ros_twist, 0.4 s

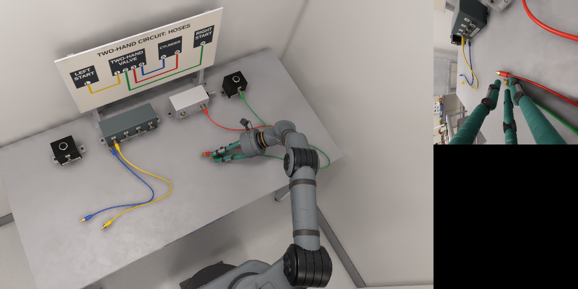R 561 -177 24, 28 71 -64, 69 -62 -39, 24. Camera 175 185 1326, 30 -27 -91, -46 -88 11

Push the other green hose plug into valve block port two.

twist: {linear: {x: 0.001, y: -0.001, z: -0.003}, angular: {x: 0.00, y: -0.01, z: 0.00}}
gripper: {position: 0.000}
